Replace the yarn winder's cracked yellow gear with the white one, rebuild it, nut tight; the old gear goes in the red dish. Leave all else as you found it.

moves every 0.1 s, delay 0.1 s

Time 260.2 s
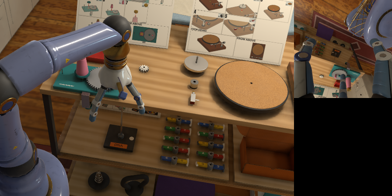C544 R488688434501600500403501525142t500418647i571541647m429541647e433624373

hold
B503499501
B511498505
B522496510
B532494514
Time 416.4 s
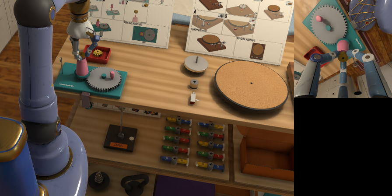C544 R453708517500600500401500485022t500481646i517509646m484510646e439623448

R500500502500554500500i489495495
R501500502499554500500
R501500502499554500500
R501500502499553499500
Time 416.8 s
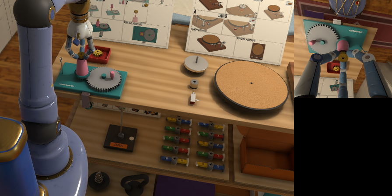C544 R453708517500600500419500559022t500481647i517509646m484510646e439623448

R501500502500553499500
R500500502500554500500
R501500502500554500500
R501500502499554500500
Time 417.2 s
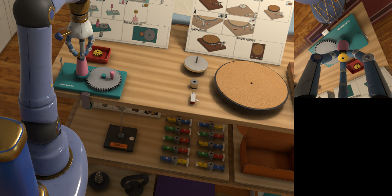C544 R453708517500600500483500599022t500481647i517509646m484510646e439623448

R500500502499554499500
R501500502499554499500
R501500502500554500500
R501500502500554500500t500509496i488497495m509492495
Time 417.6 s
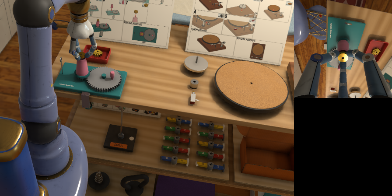C544 R453708517500600499557500582022t500481647i517509646m484510646e439623448

R501500502500554499500
R500500502499554499500
R500500502499554500500
R501500502500554500500
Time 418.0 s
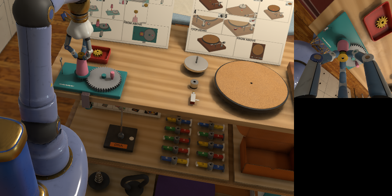C544 R453709517500600500598500518022t500481647i516509646m483509647e438623448

R501500502500554499500
R501500502500554499500
R501500502499554499500t500508496i489499495m508490495
R500500501499554500500t500507497i491501497m505488496
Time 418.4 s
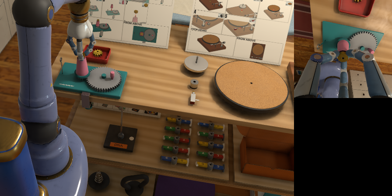C544 R453709517500600500583500444022t500481647i517507646m485513647e438623448

R499501502499554500500t500507497i494501498m503487496
R500501502500550499500
R500501502500533499500i491501497
Ri492499497m506492496
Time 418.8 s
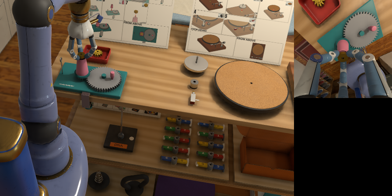C544 R453708517500600500523500403023t500481646i517509646m483509647e438623448

Ri491498497
Rt500508497i490498496m508491495
Rt500506498i492498497m506493497
R501502502500499500500t500502499i497499499m502498499
R501502502500498500500t500499500i501500500m499500500
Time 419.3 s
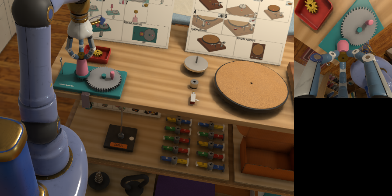C544 R453709517500600500512500401023t500481646i517509646m483509647e438623448

R501502502500494500500t500499500i501501500m499500500
R501502502500487500500t500498500i502502500m498501500
R500502502500472501500t500498500i502502500m498501500
R500501502500459501500t500495500i504502500m496503500
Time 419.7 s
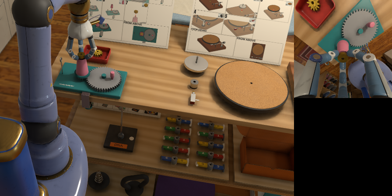C544 R453709517500600500522500402027t500479647i518510646m481510647e438623448

R500500502500452500500i503502500
R500500502500451500500
R500501502500451501500
R501501502500451501500
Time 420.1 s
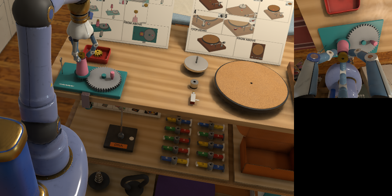C544 R453709517500600500576500435035t500474647i522512646m477513647e438623448

R501500502500451501500
R501500502500454500500
R500501502500470500500
hold
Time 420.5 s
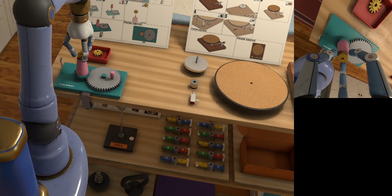C544 R453709517500600500600500498036t500474647i522513646m477513647e438623448

hold
hold
R501500502t500505500i496498501m505497500
R501500502500501500500
R501501502500502500500t500505500i496498500m505497499
